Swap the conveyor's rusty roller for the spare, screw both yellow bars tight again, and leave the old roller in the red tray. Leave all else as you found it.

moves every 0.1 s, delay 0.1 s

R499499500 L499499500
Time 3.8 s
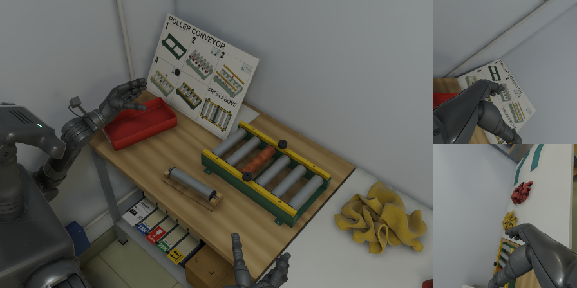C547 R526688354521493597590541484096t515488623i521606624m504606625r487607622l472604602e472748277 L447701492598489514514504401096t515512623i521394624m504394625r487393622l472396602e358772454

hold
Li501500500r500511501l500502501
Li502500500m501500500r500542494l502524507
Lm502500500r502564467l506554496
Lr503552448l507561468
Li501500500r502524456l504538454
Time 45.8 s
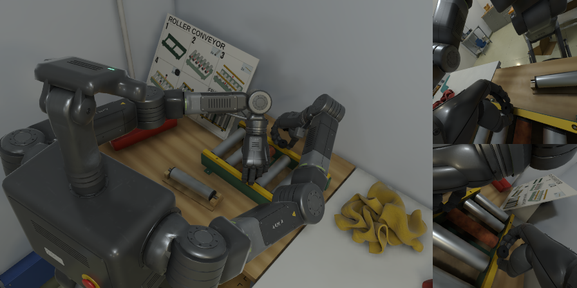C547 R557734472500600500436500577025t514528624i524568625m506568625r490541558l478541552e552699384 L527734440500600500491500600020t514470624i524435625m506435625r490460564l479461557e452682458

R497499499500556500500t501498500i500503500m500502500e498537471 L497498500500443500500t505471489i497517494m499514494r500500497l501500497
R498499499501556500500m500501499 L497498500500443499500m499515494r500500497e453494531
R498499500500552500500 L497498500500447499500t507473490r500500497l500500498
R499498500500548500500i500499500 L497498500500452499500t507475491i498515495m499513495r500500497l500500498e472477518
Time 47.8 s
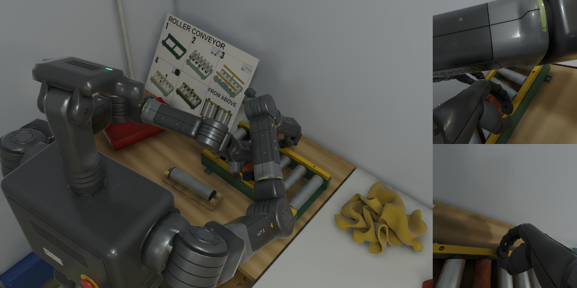C547 R556734472500600500592500539021t514531624i524568625m506565625r490540560l479540554e536713388 L526734439500600500408500462032t514476624i525429626m506430626r490460559l479460553e433689468

Lr500500504
Li500501500r500501503
Rr499501499l500501498 Lr500500502l500500502
Lr500500502
R499498500500498500500 L499499499500502500500l500500502
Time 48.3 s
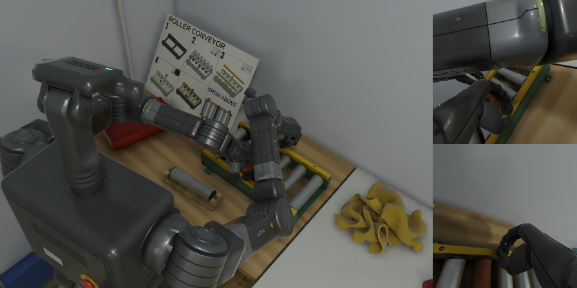C547 R556734472500600500592500539021t514531624i524568625m506565625r490541557l478541552e536713388 L526734439500600500408500462031t515476624i524430625m506430626r490460564l479461558e433689468

R499498500500483500500i498486496r500501499 L499499500500517500500r500500502
R499498499500464500500t503526490i498485496 L499499500500535500500e487487510
R499498499501452500500 L499499501500547500500
R499498499501451500500 L500498501500548499500
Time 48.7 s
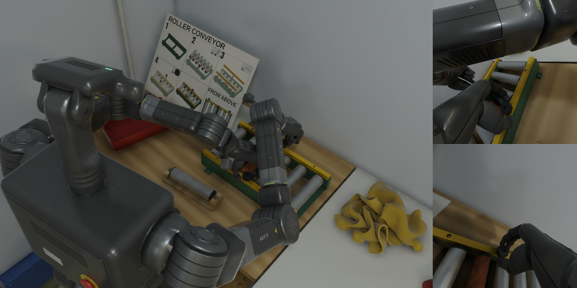C547 R557734472500600499578500563021t514531624i524568625m506565625r490542556l478541551e539714384 L526734439500600500401500489031t515476624i524430625m506430626r490460566l479461560e431688469

R499498499500454501500t504527489i498485495m499486494r500501499 L500498501500547499500
R499498500500455500500 L499497501499546499500
R499498500500454500500t504528489i498484495 L499498500500547500500
R499498499500452500500t503523491i498487496m501489495l500501500 L499499499500548500500
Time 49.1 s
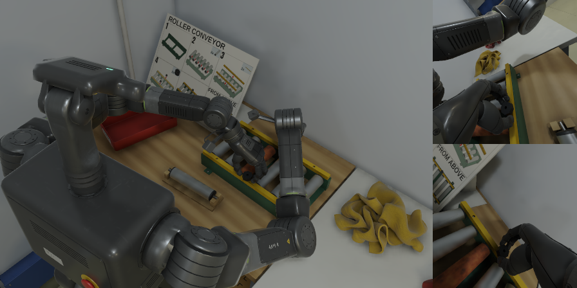C547 R557734472500600500528500596020t514531624i524567625m505565625r490543556l478541551e548713376 L527734440500600500412500548031t515476624i524430625m506430626r490460566l479461560e430685470

R499498499500448501500t503520493i498489497m501491497 L500499499500552499500
R499498499500444501500 L499499499499556499500t500499500i500502500m500503499
R498498499500444500500t503523491i498487496m500488495 L499499499499556500500t500496500i500505500m500506499e550487469
R498498500500447500500t503526490i497485496m500487495 L499498499500554500500e553478464
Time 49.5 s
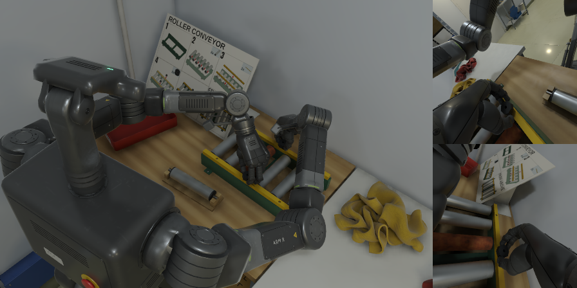C547 R557734472500600500461500592021t514531624i524567625m506566625r490543556l478542551e552707377 L527734440500600499462501592029t515476624i524431625m506432625r490460566l479461560e442687464

R497498499500456500500t502516495i498491498m500492497 L499497500501544499500t500496500i500505500m500504500
R497498499501473500500t500503500i500499500m500499500 L498497500501526499500t500498500i499502500m500501500
R497498498500495500500t500499500i500501500m500501500 L497499500500504500500t501486496i498507498m500506498r500500498l500500498
R497499498500521500500t501499500i500502500m500502500 L498499500501479500500t502475491i498512496m500511495r500500497l501500497
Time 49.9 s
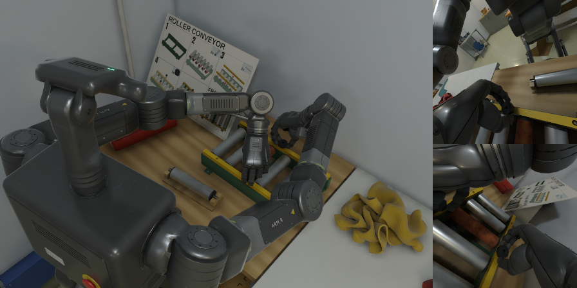C547 R557734472499600501422499563023t514529625i524568625m506566626r490543556l478542551e550695389 L527734440500600499510501600024t515474625i524434626m506435625r490460566l479461560e458681453

R498499498499540499500t501499500i500503500m500502500 L498499500500460500500t501479493i499511496m500509496e462507532
R498499498500553499500t501498500i500503500m500502500 L497498500500447500500m500509496r500500497l501499497
R498498499500557499500t501497500i500502500m500503500 L497498500500443500500t502478492i498512496m499511495r500500497
R497499499501555500500i500499500e496527480 L498498499500445499500t504474491i497513496m499513495r500500497l500500498e456491529
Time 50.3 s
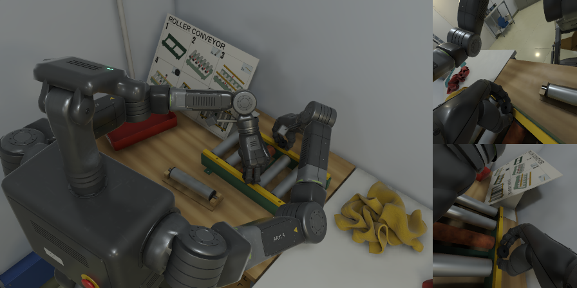C547 R557734472500600499463501593028t514527625i524571625m506569626r490543556l478542551e552704380 L527734440499600500459500591021t513471624i525435625m506435625r490460562l479461556e446682462

R497499500501550500500t500499500i500498500 L498498499500450499500t506472490i497514496m499514494r500500497l500500498
R498499500501546500500t500498500m500499500r500499502l500499501 L498498499500454499500m500514494l500500498
R499498500500544500500r500498504l500499503 L498498499500456500500r500499497l500499498
R498499500500542500500l500499504 L498498498500458500500t506473490l500499498e490495505
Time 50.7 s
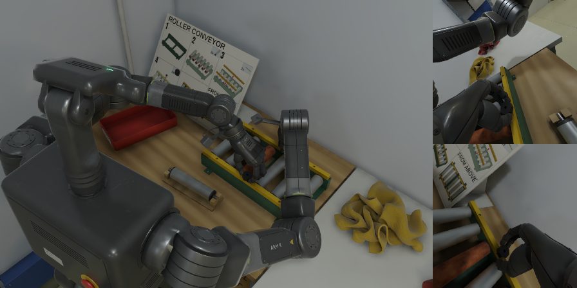C547 R557734472500600500527500596030t514525625i524570625m506570626r490542557l478542551e550712374 L527734440500600500412500548020t513470624i524435625m505435625r491460559l479460553e432678471

R498498500500541500500t501502500i500499500m500498500r500498509l501497508 L498499498500459500500t506475490m500513494e494516500
R498499500500546500500t501506500i500495500m500494500l501498506 L498499497500454499500t506476491m500513495r499499498l500499499e499540493
R498498500500553500500 L499498498500447499500t506477492i498513496m500512495r499499499e509542486
R498498500500545499500t500501500i499499500m500499500 L499498498500454499500t502489497i499506498m500506498
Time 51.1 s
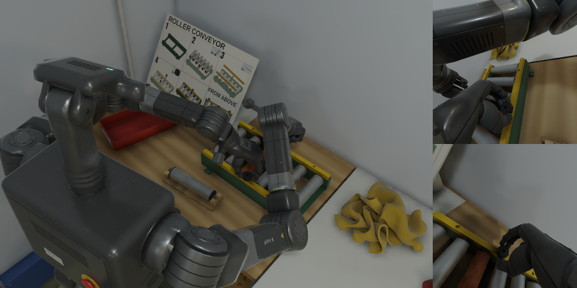C547 R557734472499600501581500559024t515528625i524567626m506566626r490540566l478539559e541714383 L526734440500600499401500485020t513470624i524435625m505435625r490459557l478459552e430686470

R498498499499526499500t501509498i499496499m500496498r500500499 L499498498501473500500t499500500i499500500m500501500r501501501l500501500
R499499499499497499500t503520493i498491497m500490495r500500497l501500497 L499498498501502500500t500501500i500499500m500499500
R500499499499471500500t504530488i498485495m499484493 L500499499501529501500t500502500i500499500m500499500
R500499499500455500500t504528489r500500497 L499499500500545501500t501502500i500499500m500499500e487484511
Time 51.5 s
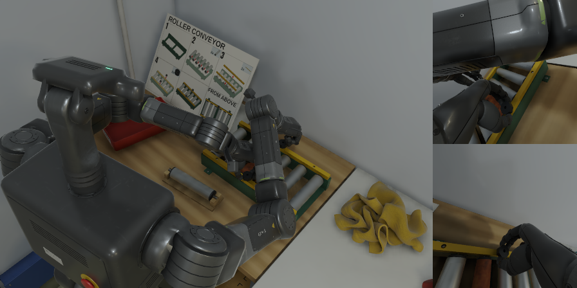C547 R556734472500600500588500547022t515530624i524567625m506566625r490540564l479539558e538713387 L526734439500600500405500470024t513472624i524433626m505433626r491460557l478460552e433689468

R499498499500451500500t503528489i498484495m499485494r500500497l501500498 L499499501500548500500t500503500i500497500m500498499
R499498499501453500500r500500497l501500498 L500498501500546499500t500503500m500498499
R499498499500455501500r500500497l500500498 L500498501500546499500t500502500m500498499
R499498499500454501500t502528489r500500497l500500498 L500498501500546499500m501500500r500500502l501500502
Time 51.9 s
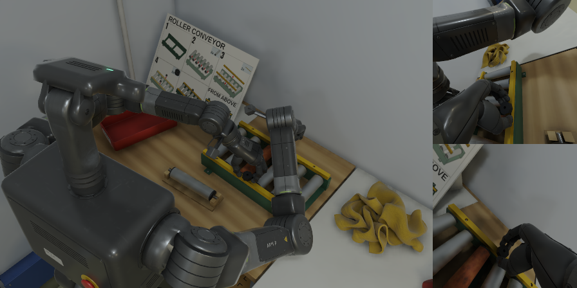C547 R557734472500600500545500589020t516531624i523567625m505565625r490540561l479539555e546714377 L527734439500600500405500530030t513475624i524430626m505430625r491460558l478460552e429684471

R499498499500453500500 L499499500500547500500t501501500r499500504l501501505
R499499499501450500500t501528489r500501498l500501498 L499499499500551500500i499500500r499501504
R499499499500445500500 L499499499500556500500t502500501i499502500m500499501r499500505l500501506
R499498500500444501500 L499499499499557499500t501496501i499506500m500504501r500500505e550491470
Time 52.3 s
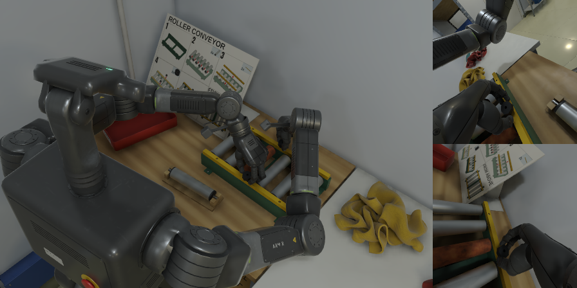C547 R557734472500600500484500599020t516531624i523567625m505565625r491540558l479540553e552710375 L527734440499600500441499580031t514476624i524430626m506431625r490460562l479461556e436686467

R498498500500446500500t501527489m501486494r499501499l500501499 L499499499499554500500e552481465
R498498500500452500500t501521493i499488497m501490496 L500498500500548499500t500494500i500505500m500505500
R498498499501468500500t500507498i500496499m500496499r500500499 L499498500501532500500t500493498i500504499m500502499
R497498499500487500500t501500500i500501500m499500500r501499501l500499501 L498499500501512500500t501482494i499510497m500507497r500499498l500499498
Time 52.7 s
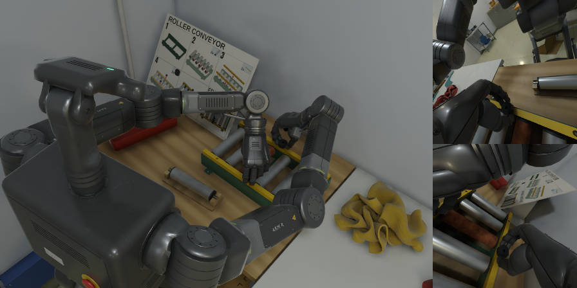C547 R557734472500600500424500565021t515530624i524566625m506565625r490541557l478541552e550695389 L527734440500600499508501600023t515473625i524434626m506435625r490460566l479461560e458681453

R497499498500514500500t500499500i499502500m499501500 L497499500501485500500t502475491i498513495m500509495r500500497l501500497
R498499498499535499500t500499500i499502500m499502500 L497499500501465500500t502481494i498511496m500506497l501500497e465507531
R498499498500550499500t501499500i500503500m500502500 L497498500500451500500t503479493i498512496m500507497r500500497l501500497
R497498499500556499500t501498500i500503500m500502500e500535470 L497498500500444500500t505476491i498514495m499509496r500500497e449502536
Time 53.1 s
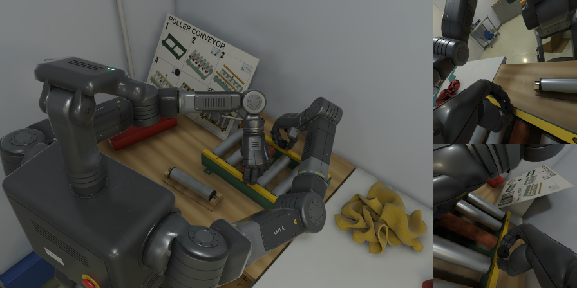C547 R557734472500600499443501582026t515528624i523569625m505568626r491540558l478540553e551700384 L527734440499600500482500598020t513471624i524435625m506436624r490460563l479461557e452682457

R498498499501556500500m500501499e491532480 L498498499500443499500t506471488i498516494m499512495r500500497l500500498e452493532
R498498500501552501500m500501499 L497498499500447499500t506471489r500500497l500500498
R498498500501547500500i500499500 L498498499500452499500l500500498e473478517
R498499500500544500500t500498500m501500500r500500502l500500502 L498498498500456499500t507472489r500499497l500499498
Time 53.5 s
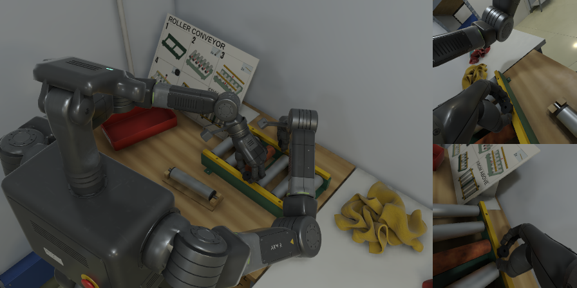C547 R557734472500600500509500600030t516526624i523571625m505570625r491540558l478540553e550711375 L527734440499600500423499563019t513470624i524435625m506436624r491460559l479461554e435680469

R498499500500542500500r499501505 L498498498500458499500e488490507
R498499500500542500500l501499505 L498498497499459499500t507473490m500511496l500499498e492511502
R498499500500544499500t499505500i500495500m501496500r499500506l501499506 L498498497499456500500t507474490i497516495m500510496r499499499e497534496
R498498500499551499500t500505500 L498498497500449500500e506542488
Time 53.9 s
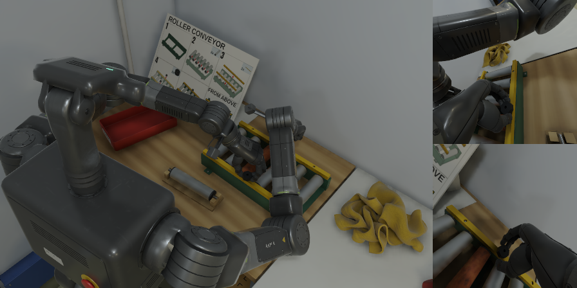C547 R557734472500600500560500580031t515524624i523570625m506570625r490541563l479539556e545715378 L527734440500600500401500515020t513470624i524435625m506436624r491459557l479459552e430677472

R498498500499549500500i500495500m500496500l500500502 L499498497501450499500t504484495i499510497m500506497r500499500
R499498499500532500500t500502499i500498499m500499499 L499497497501466498500t500497499i500502499m500501499r501500500l500500501
R500499498500507499500t501513496i499493498m499493497r500500498l500500498 L500498497501492499500t499501500i501500500m500499500
R500499498500478499500t502524491i498487496m499487495r500500497l501500497 L500498498500521500500t500502500i500499500m500499500r500501500
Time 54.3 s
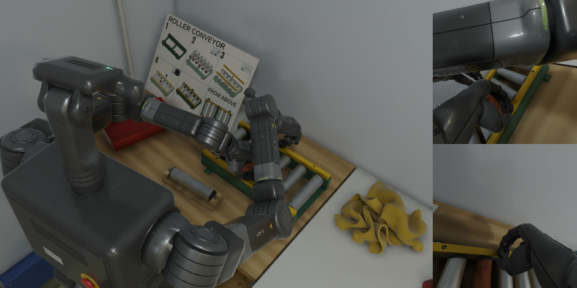C547 R556734472500600501591500541023t515530624i524567625m506568625r490540566l479539559e536714387 L526734440501600500407501464022t513471624i524433625m506434624r491459557l478459552e433688468

R500498498499459500500t503528489i498485495m499485494 L500498499500541501500t500502500i500499500m500499500e488485510
R500498498499451500500i498484495m500485494r500500497l501501497 L499498500500549500500t500502500i500498500m500498500
R501498498500451500500t501526490r500500497 L500498500500548499500t500503500i500498500m500497500
R500498499500453500500l500500498 L499499500499546499500
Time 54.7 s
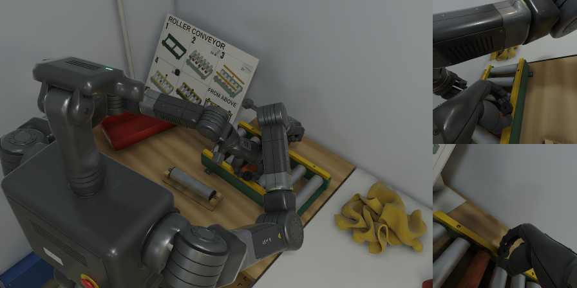C547 R556734472500600500563500578020t517531623i524566625m506567625r490540562l479539556e542715381 L526734439499600500401499512027t513473624i524431626m506432625r491459557l478459552e430684471

R500498499500453501500r500500497l500500498 L500498500500546499500t501503500i500500499m500499500r500500501
R500498499500453501500 L499499500500546500500m500501500r500500503l501501502
R501498499501449501500r500501497l500501498 L500499500500550500500t502501500m501500500r500501504l501502503
R501498499501445500500 L499500499500554500500i500499501m501500501r499499505l500501505
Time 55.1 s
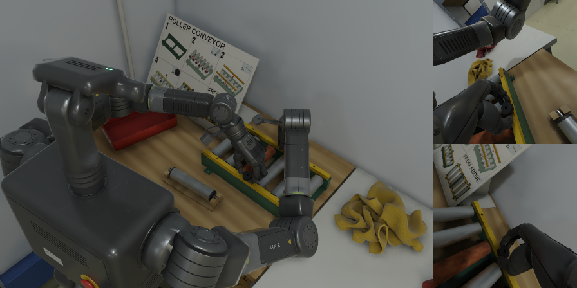C547 R557734472500600499507501600020t516531624i524565625m507567625r490540559l479540554e549713375 L527734440500600500424500565030t513476624i524431625m506431625r491460559l479460553e433685469

R500498499501442500500 L500499498500558500500t501496501i499503501m501503501r499500506l500501506e548495470
R500498500501445500500r500501498l500501498 L499499498500555500500l500500504e551483467
R500498500500449501500t501524491i498487496m499487495r500501499l500501499 L500498500500551500500t500496500i500506500m500505500
R499498500500463501500t500511496i499494498m500494498 L499498500500537499500i500502499m500501499
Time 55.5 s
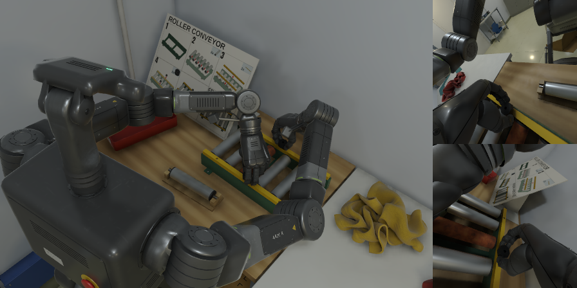C547 R557734472500600500434500575020t516531624i524565625m506567625r490541557l478541551e550699385 L527734440499600500493500600025t515474625i524433626m507434626r490460565l478461559e454682456

R499498500500480500500t500499500i500501500m500501500r500499501l500499501 L499499500500520500500t501489497i499506498m499505498r500500499l500500499
Lt502477493i498511497m499509496r500500497l501500497
Rt500499500i500502500m500502500 L498498500501501500500i499511497
Rt500499500i500502500m500502500 L498498500i499512496m500509496r500500497l501499497
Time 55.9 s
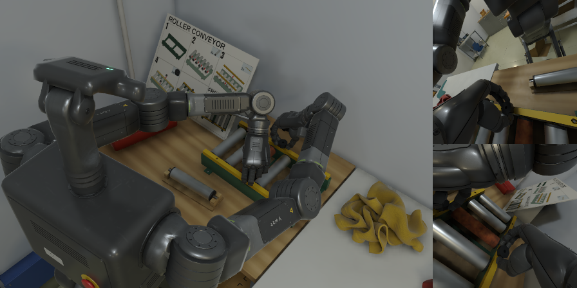C547 R557734472500600500421500562024t516529624i524567625m506568625r490540558l478540552e549694390 L527734440499600499511501599022t516471624i523434626m506436625r490460564l479461558e459681451

Rt500498500i500502500m500503500 Lt501479493i498512496m500509497r500500497l501499497
Rm500502500
Rm500499500l501500501 Lr500499497l500500498
Rt499497500r500500502l500500503
Rm500499500r500501505l500499503 L497498500r500499497l500500498
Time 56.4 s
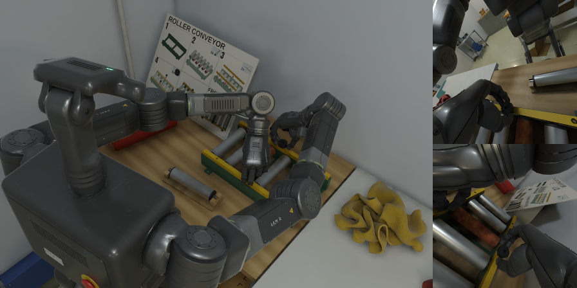C547 R557734472500600500422500562028t516527624i524569625m506571625r490540558l478540552e549694390 L527734440500600500511500599021t515471624i523434625m506436625r490460560l479460554e459681451

hold
Rr500500503l501498503 Lt501479493i499513496r500499498l500499498
Rr500500502 Lt502475491i499514495m500511495
Rr500500502l501499502 Lt503472490i498516495m500512495r500499499l500499499
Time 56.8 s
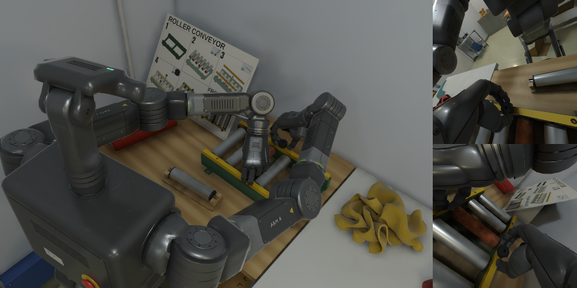C547 R557734472500600500422500562030t515525624i524569625m506570625r490541562l478539556e549694390 L527734440500600500511500599021t515471624i524434625m506436625r490459557l478460552e459681452

Rr500500502l501500502 Lt504471489i497516495m500513494r500499499l500499499
R498499499500505500500t500499501r500500502 L498497500500495500500
R498499499500522500500l500501501 L498498501500478500500e479502521
R498499499500539500500 L497498501500461500500t504473490m499512495
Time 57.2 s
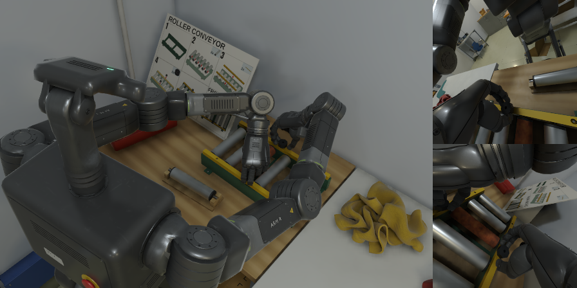C547 R557734472500600500423500563031t515524624i524569625m506570625r490541565l479538559e549695389 L527734440500600500509500600020t514471624i524435625m506436625r490457556l478459551e458681452

R498499498500551500500l500501501 L497498501500449500500
R497498499501556500500r500499501 L497498501500443500500t505475491i498515495e448503535
R497498499501556500500 L497497500500443499500t505476491m500511495e454490530
R497498500501551500500 L497498500500448499500t505477492i498514496
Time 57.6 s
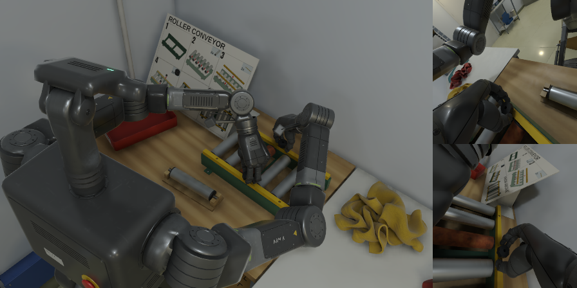C547 R557734472500600499470501596031t515524625i524570625m506570625r490541566l479539560e552707377 L527734440499600500453499588020t513470624i524435625m505436625r490457556l478458551e442683465

R498498500500546500500 L497498500500454499500
R498499500500543500500 L497498500500456499500
R498499500500542500500 L497498499500458499500e490492506
R498499500500542500500t500502500 L497498498500458500500e494511501
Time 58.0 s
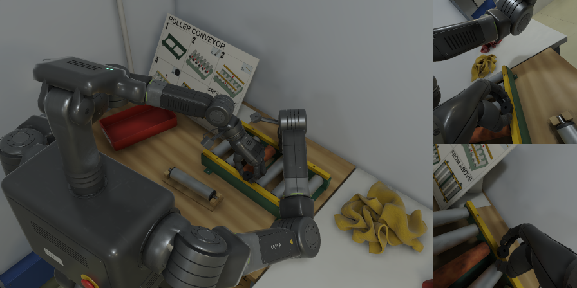C547 R557734472500600500532500595032t515524625i524570625m506570625r490540566l479539560e549713375 L527734440500600500410500544020t513470624i524434626m506435625r490457556l478458551e431676472

R498498501500545500500t500506500i500495500m500495500 L497499498500455500500t505479492e499536494
R498498501499552500500 L498498498500447500500e508542487
R498498500499546499500t500505500i500495500m500495500 L498498499500453499500t503489497i498507498m500506498
R498498499499529499500t500506498i499497499m500498499r500500499 L498497499500470499500t499500500i500501500m500500501
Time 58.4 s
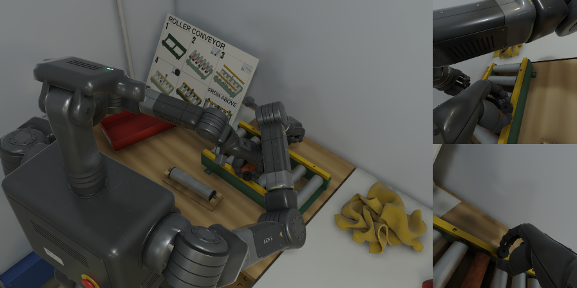C547 R557734472499600501579500561025t515528625i525567626m506568625r490540566l479539560e541714383 L526734440500600500401500487020t514470624i524434626m506435625r490457556l478458551e430685470

R498499498500500499500t502517494i498492497m499492496r500500497l500500498 L498498499501499500500t499501500i500499500m500499500
R499499498500473500500t503527489i497486495m499487494l500500497 L499498499501526501500t499501500i500499500m500498500
R500498498500456500500t503528489i497484495m499485494r500500497l501500497 L499499499500544501500t500502500i500499500m500498499e487483511
R500498499500451500500m500485494r500500497l501500497 L499499500500549500500t500503500i500498500m500498500
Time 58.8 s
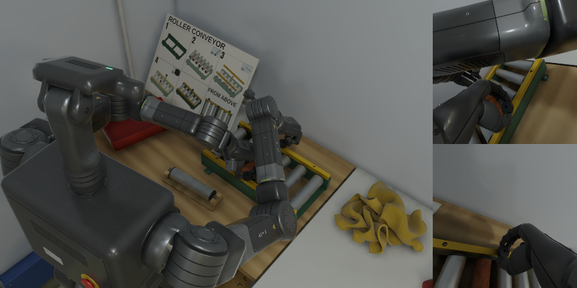C547 R556734472500600500586500551021t516531624i524567625m506567625r490540564l479539558e539714385 L526734440500600500403500475024t513472624i525431626m506433625r490457556l478458551e431687469

R500498499500451500500r500500497 L499499500500547499500t500503500i500498500m500497500
R500498499500453500500i498484495r500500497l500500498 L500498500500546499500
R500498499500453500500r500500497l500500498 L500498500499547499500
R500498499500453501500 L500498500499547500500t501502500i499501499m500501500r500500503l501501504
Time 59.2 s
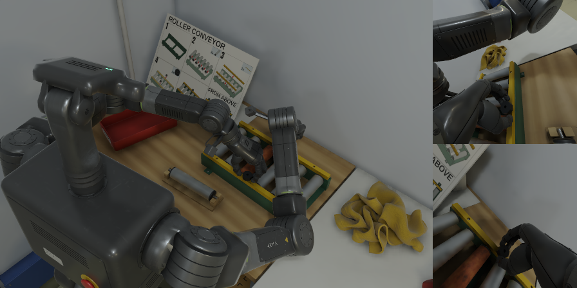C547 R557734472501600500534500594020t516531624i524566625m505566625r491540560l479539555e549712375 L526734440500600500410500543030t513475624i525429626m506430625r490457556l478458551e431684470

R499498499500449501500t501527489r499501497l500501498 L499499500500550500500r500501504l500501503
R499498499500444501500 L499499499500555500500t501501500m501501500r500502507l501502506
R499498500501443501500 L499499498500557500500t501496500i500505500m501505500r500502508l501502506e549493470
R499498500501445501500r500501499l500501499 L499499498500555499500i500504500e552482467
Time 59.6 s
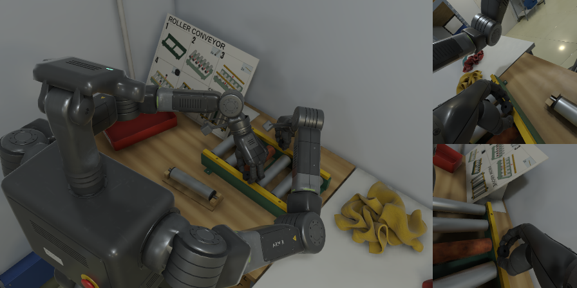C547 R557734472500600499477501597020t515531624i525566625m506566625r490540558l479540553e552707376 L527734440499600500447500585031t514476624i524430625m506430625r490459560l478460554e440686465

R499498500501450501500t502522492i497488496m500489496 L499498499500549499500i500504500m500505500l500500503
R499497500501466500500t501509498i499495499m500496499 L499498500500534500500t501501500m500501500
R498498500501485500500t500499500i500501500m500501500r500499500l500499501 L498499500500515500500t501491498i499505499m500505498r500500499l500500499
R498498499500512499500m500501500 L498499501501488500500t502479494i498510497m500509496r500500497l501500497
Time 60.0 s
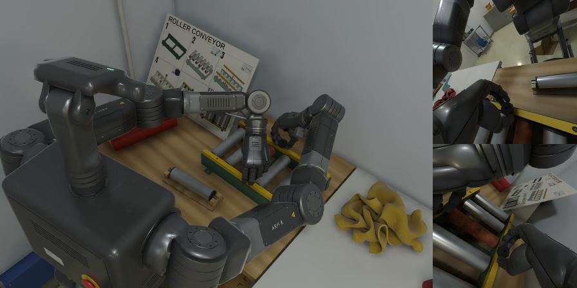C547 R557734472499600500424500565021t515531624i524566625m505566625r490541557l478541552e550695389 L527734439500600499507501600025t515474624i524433625m506435626r490460566l479461560e457680453

R498498499500534499500t499499500i500502500m500502500 L497499501501466500500t502474491i498513496m499511495e466506531
R498499499500549499500t500499500i500502500m500502500 L497498501500451500500t501480494i499510497m499509496r500500497l501499497
R498498499500555500500t501498500i500502500m500502500 L497498500500444500500t503479493i499512497m499510496r500500497
R497498499501556501500m500501500 L498498500500442499500t505475491i498514496m500513495r500500497l500500498e452494532
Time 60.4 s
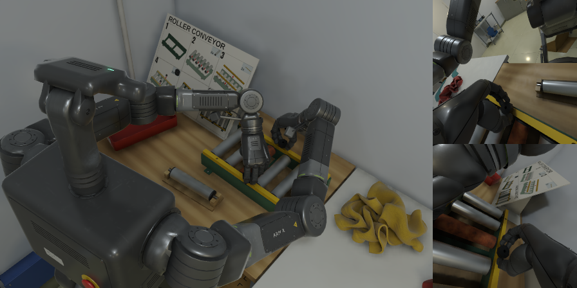C547 R557734472501600500456501590026t515528624i525569625m505569625r490540557l478540553e553705378 L527734440499600500467500595021t513471624i524434625m506435625r490460563l479461556e443683464

R497498500501553500500t500498500i500500499m500499500r500500501 L497498500500446499500t506473490i498515495m500513494r500500497l500500498
R497499500501548500500t500497500i499500500r500500502l500500503 L497498500500452499500r500500497l500500498e472476518
R498499500500544500500m501499500 L497499499500456499500t506474490l500499498
R499498500500543500500r500500502 L497498499500457499500r500499497l500499498e488487507
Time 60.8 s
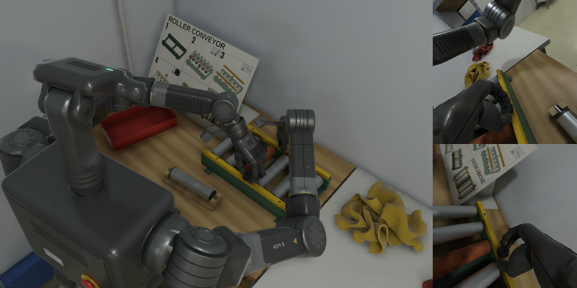C547 R557734472500600500514500599029t515526624i525570625m505569625r490540558l478540553e552710374 L527734440499600500420499559020t513470624i525435625m506435625r490460560l479460554e433678471

R498498500500542500500r500500502l501500502 L497499498499458499500e492508502
R498499500500544500500t500504500i500496500m500496500r500500507l501499504 L498499498499456500500e498531496
R498499500500550500500i500495500m500495500l501499504 L498499498500449500500t506475490i497515495r499499499l500499499e505543490
R498499500499550500500t500504500i500499500m500501500 L498498498500449499500t504484495i498510497m500509497
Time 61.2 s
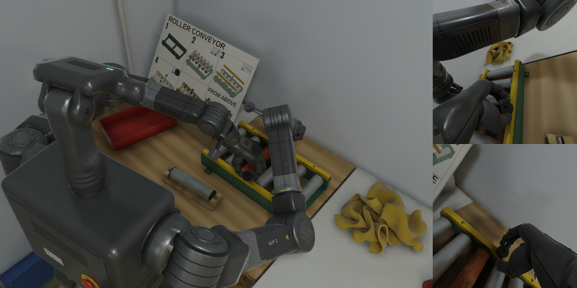C547 R557734472500600501570500571027t515526624i524569626m506568625r490540564l479539558e543713381 L526734440499600499400499501020t513469623i525434625m506435625r491459557l479459552e430683471

R498498500499534499500t500504500i500501500m500502500 L498498499501465499500t501496499i499503499m500502499r500500501l500500501
R498498499499510499500t501507498i499495499m500495498r500501499l500500499 L499498499501489499500t500501500i500499500m500499500r501501501l500501501
R500499499500481499500t502518494i498489497m500488496r500500497l500500498 L499499499501519500500t500502500i500499500m500499500
R500499499500460500500t502520493i498488497m499488496l501500497 L499499499500539500500t500502500i500499500m500499500e486486509
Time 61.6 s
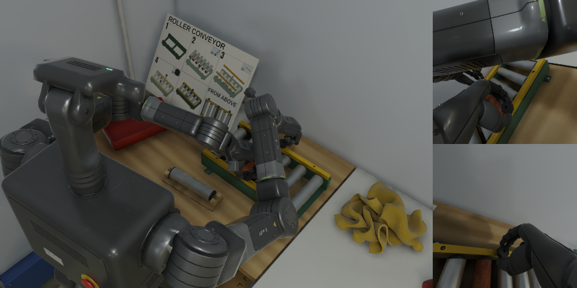C547 R556734472500600500591500540025t515529624i524568626m506568625r490540566l479539560e539712387 L526734440500600500407500464022t513471624i525433625m506434625r490459557l478459552e433687469

R500499499500451500500i498488497r500500497 L499499500500548500500t500502500i500498500m500498500
R499498499500452500500t501521493i499488497m500490497r500500497l501501497 L499498500499548500500t500503500i500498500m500497500
R499498499500454501500t502524491i499486496m500489496r500500497 L499499500499546500500
R499498499500454501500t502526490i498485495m500488495r500500497l500500498 L500498500500547499500i500500499m500499499
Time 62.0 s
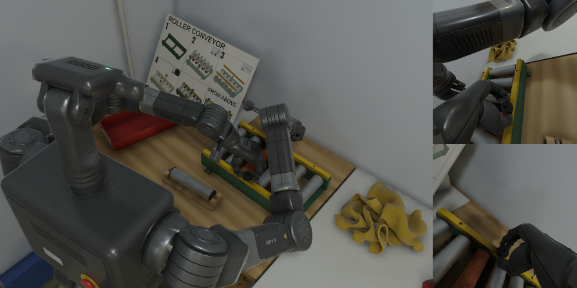C547 R557734472501600500557500582021t516530624i523567625m506565625r490540562l479539556e547713378 L526734440499600500401499517028t513473624i525430626m506431625r491459558l478460552e429683471

R499499499500453501500t502528489i498484495m500486494r500500497l500500498 L500498499500547499500t500501500i500501500m500501500r500500502l500500502
R499499499500451500500l500500498 L499498500500549499500t501501500i499501500m500501500r499500504
R499499499500447500500r500501498l500501498 L499498499500554500500r499501504l501501505
R498499500500444500500l500501498 L499499499500557500500t502498501i499503500m500503500r499500507l501501506
